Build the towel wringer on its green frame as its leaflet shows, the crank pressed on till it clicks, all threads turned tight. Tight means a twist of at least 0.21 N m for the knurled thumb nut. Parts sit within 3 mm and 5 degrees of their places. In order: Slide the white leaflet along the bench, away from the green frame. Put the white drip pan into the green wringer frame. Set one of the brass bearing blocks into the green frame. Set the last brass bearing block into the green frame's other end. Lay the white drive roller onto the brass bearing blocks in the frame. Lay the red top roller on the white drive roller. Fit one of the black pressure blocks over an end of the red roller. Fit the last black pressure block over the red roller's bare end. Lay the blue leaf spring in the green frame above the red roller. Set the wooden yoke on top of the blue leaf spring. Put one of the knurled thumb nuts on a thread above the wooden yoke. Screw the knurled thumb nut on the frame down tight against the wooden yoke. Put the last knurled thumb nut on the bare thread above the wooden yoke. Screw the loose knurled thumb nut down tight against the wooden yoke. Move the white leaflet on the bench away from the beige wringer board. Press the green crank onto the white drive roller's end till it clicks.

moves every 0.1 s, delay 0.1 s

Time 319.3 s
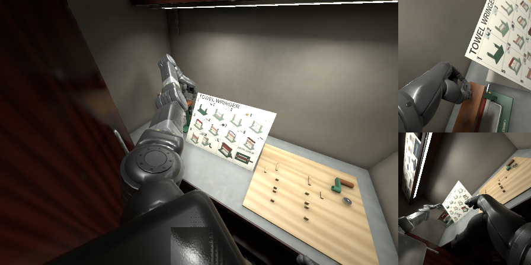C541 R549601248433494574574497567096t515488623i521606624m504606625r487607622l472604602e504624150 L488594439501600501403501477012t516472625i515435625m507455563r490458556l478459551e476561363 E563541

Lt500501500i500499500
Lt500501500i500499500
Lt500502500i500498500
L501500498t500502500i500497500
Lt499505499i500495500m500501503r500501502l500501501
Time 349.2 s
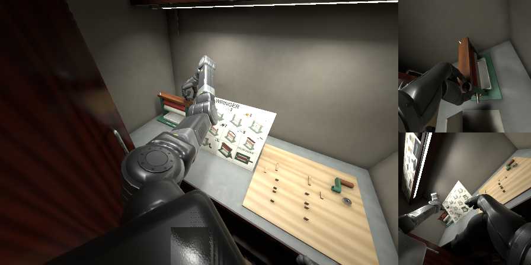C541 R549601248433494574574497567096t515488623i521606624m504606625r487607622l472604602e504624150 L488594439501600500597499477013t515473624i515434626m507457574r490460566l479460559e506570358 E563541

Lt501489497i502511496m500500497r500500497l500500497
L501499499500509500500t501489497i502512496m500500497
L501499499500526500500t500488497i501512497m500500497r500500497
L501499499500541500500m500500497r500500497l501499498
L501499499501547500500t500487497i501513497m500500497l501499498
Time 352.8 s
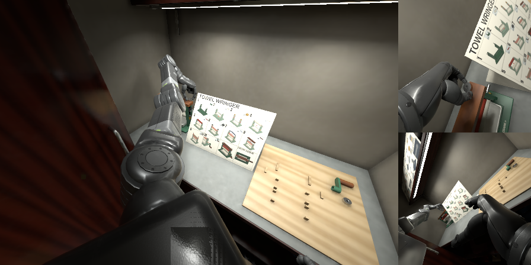C541 R549601248433494574574497567096t515488623i521606624m504606625r487607622l472604602e504624150 L488594439502600501403502477015t517475625i516435625m507455563r490457556l478458551e475561363 E563541

Lt500502500i500497500
Lt500503500i500496500
Lt500503500
Lt499502500i500498500m500501504r500502503l501502502
Lm500501506r501503504l500501503
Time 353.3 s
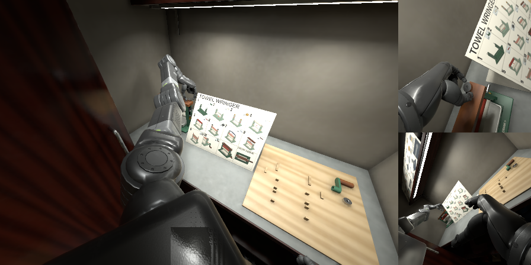C541 R549601248433494574574497567096t515488623i521606624m504606625r487607622l472604602e504624149 L488594439502600501403502477020t517478625i516430625m507455563r490457556l478458551e475561363 E563541

Lt498500500i499499500r501503504l501502506
Lm499500506r500501505
Li500499500m499500506r500500504l500500503
Lr500499503l500500502
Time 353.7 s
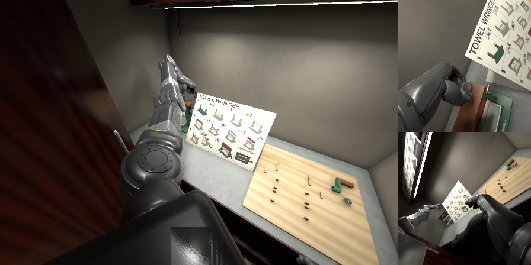C541 R549601248433494574574497567096t515488623i521606624m504606625r487607622l472604602e504624149 L488594439501600501403502477020t515478625i515429625m506456570r490460562l479461557e475561363 E563541

Lr500500502l500500502
Lm500500501r500500502
hold
hold
L502499499500493501500r500500501
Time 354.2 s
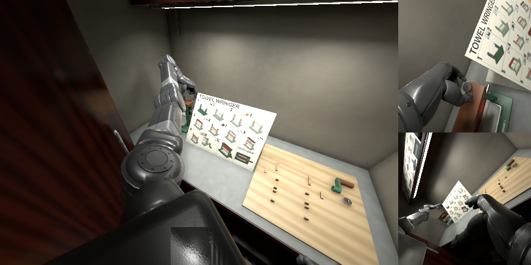C541 R549601248433494574574497567096t515488623i521606624m504606625r487607622l472604602e504624149 L488594439501600500403502477021t515478625i515429625m506456574r490460565l479460559e475561363 E563541

L502499499500483501500
L501500499500476500500
L501500498500474500500l500501500
L501499499499468500500
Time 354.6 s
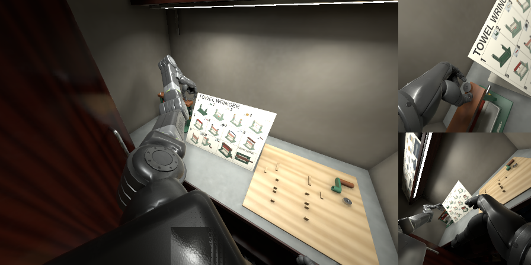C541 R549601248433494574574497567096t515488623i521606624m504606625r487607622l472604602e504624149 L488594439501600501411501455021t515478625i515429625m506456574r490460566l479460559e480575361 E563541

L502499499499458500500
L501499499499449500500
L502500499500446500500e531529485
L502499499500446500500
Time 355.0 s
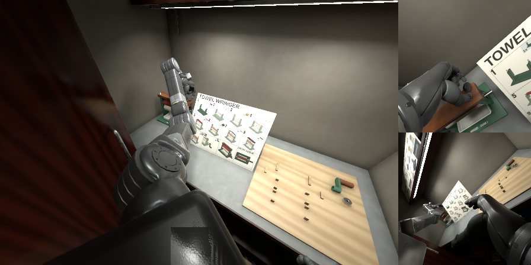C541 R549601248433494574574497567096t515488623i521606624m504606625r487607622l472604602e504624149 L488594439501600500451501413021t515478625i515429625m506456574r490460566l478461559e490588355 E563541

L502499499499446501500
L501498500499456501500
L502498501500476501500
hold
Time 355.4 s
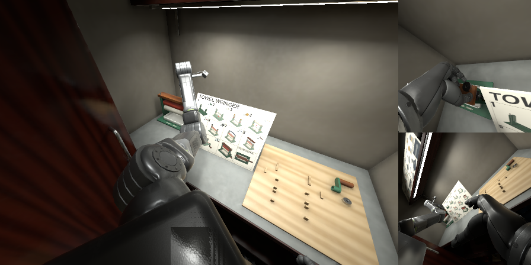C541 R549601248433494574574497567096t515488623i521606624m504606625r487607622l472604602e504624150 L487594439502600500514500401021t515478625i515429625m506456574r490460566l478461559e497591352 E563541

hold
L501499499
L501499499500500500500t500497500i500502500
Lt500495500i500504500
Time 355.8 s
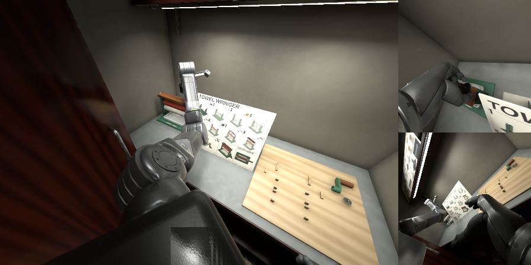C541 R549601248433494574574497567096t515488623i521606624m504606625r487607622l472604602e504624150 L487594439501600501516500401020t515477625i515429625m506456574r490460566l478461559e498591352 E563541

L502499499t500495500
Lt500495500i500504500
Lt500501500i500504500
Lt500501500i500504500
Lt500497499i500501500
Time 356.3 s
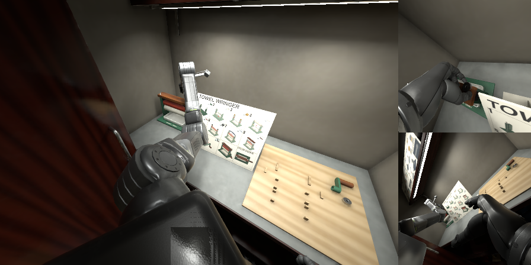C541 R549601248433494574574497567096t515488623i521606624m504606625r487607622l472604602e504624150 L488594439501600501516500401015t515475625i516434626m506456574r490460566l478461559e498591352 E563541

Lt500490498i500506498m500500499r500500499
Lt501484496i501512496m500500497r500500497l501499497
Lt502481495i502516495
Lm500500497r500500497
Lm500500497r500500497l500500498
Lm500500497r500500497l500500498
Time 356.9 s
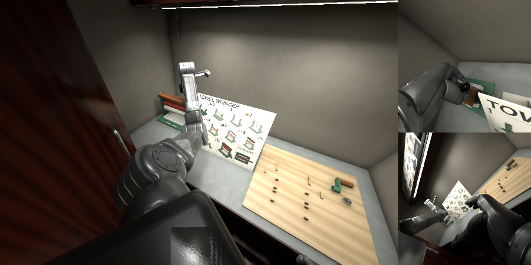C541 R549601248433494574574497567096t515488623i521606624m504606625r487607622l472604602e504624150 L488594439501600501516500401012t515472624i515435625m506456570r490460563l479460556e498591352 E563541

Lt501488497i501510497m500500497r500500497l500500498
Lt501492498i501506498m500500497r500500497l501499498
Li501506499m500500497l500499498
Lm500500497r500499498l500499498
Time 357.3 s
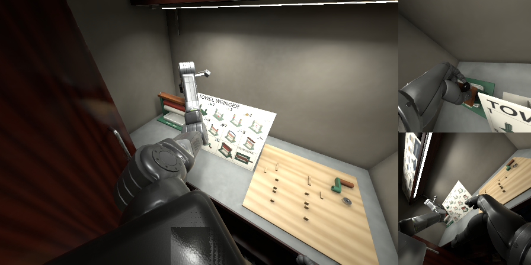C541 R549601248433494574574497567096t515488623i521606624m504606625r487607622l472604602e504624150 L488594439501600501516500401013t515473624i515434625m506456566r491460559l479460554e498591352 E563541

Lm500499498
L501499500500506500500
L501499500500518501500m500499499r499499499l500499499
L501499500500529501500
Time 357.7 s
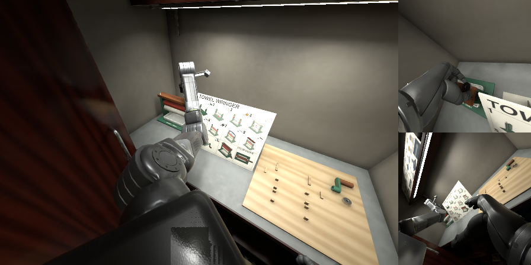C541 R549601248433494574574497567096t515488623i521606624m504606625r487607622l472604602e504624150 L488594439501600500511500401013t515473624i516434625m506455564r491459558l479459552e496591353 E563541

L501499500500533500500
L501499500500533500500t499490498i501508498r500498499
L501499499501533500500t498488497i501509497
L501499499501533500500t498487497i501511497
